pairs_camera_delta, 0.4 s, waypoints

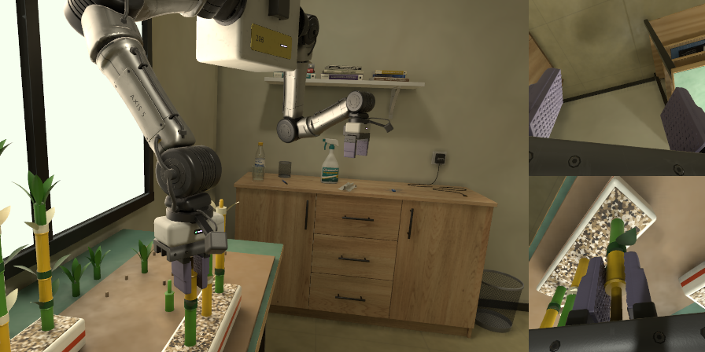R -116 163 565, -3 98 17, -75 9 -66, 17. L 316 -79 1246, -4 98 18, -60 12 -79, 94. Base. Camera 441, 4 -98 -18

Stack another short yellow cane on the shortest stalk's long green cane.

R: position x=-1 y=+6 z=+2 rotation rx=+0.1 ry=-0.1 rz=+0.1 grip=-17 | L: position x=+0 y=+0 z=+1 | base forward=+0 left=+0 turn_left=+0.0
